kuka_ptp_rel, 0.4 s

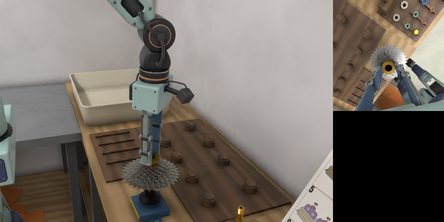R joints 51 21 35 121 -15 44 34, 400 -131 174, -1 3 -100, -66 -75 -2, 40. Torso joints 435. Base. Camera 171 -753 574, 36 84 -41, 92 -38 3

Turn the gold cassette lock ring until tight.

PTP_REL {A1 -8.55, A2 -1.69, A3 -9.98, A4 0.01, A5 5.29, A6 -0.73, A7 39.50}
GRIP(30.1)
